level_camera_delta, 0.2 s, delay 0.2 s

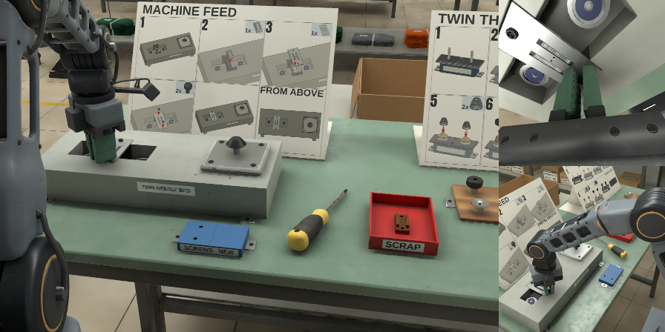R -264 442 872, 0 100 0, 65 -1 -76, 8. Base. Camera 516, -1 48 88, 100 1 0

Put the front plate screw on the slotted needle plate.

R500500500500612500493 B500500500
